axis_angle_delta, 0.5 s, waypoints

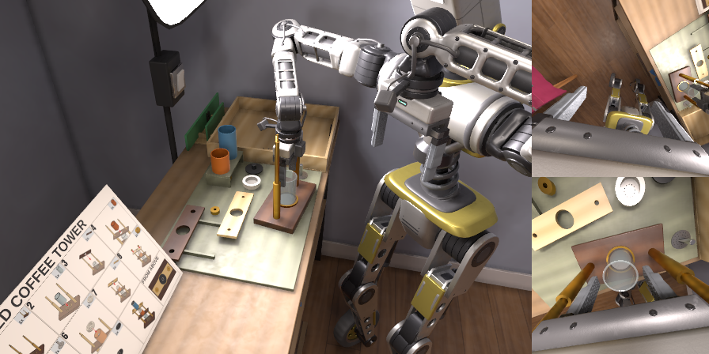R 274 -275 930, 0 0 -100, -80 -60 0, 74. L 312 138 1247, 0 0 -100, 0 -100 0, 110. Base. Camera 816 555 1664, -40 -69 -60, -87 50 -1

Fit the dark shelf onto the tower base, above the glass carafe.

right position: 0.0 0.0 2.1; rotation: -0.05 0.94 0.32 0.1
left position: 0.0 0.0 0.0
base: 0.0 0.0 0.0
